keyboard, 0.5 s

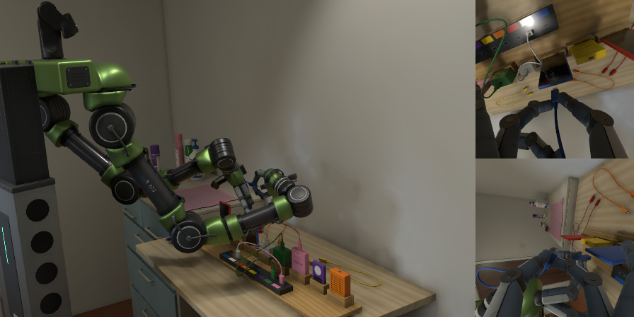R 43 482 1663, -44 31 84, 29 94 -19, 46, tips 0 -14 149, 12 96 132, -12 3 144. L 7 543 1668, 37 92 13, -15 -9 99, 51, tips 0 13 145, 12 -104 128, -12 -8 140. Base. Camera 748, -1 23 97, 100 5 0

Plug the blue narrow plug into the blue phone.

R> x15 L> x15
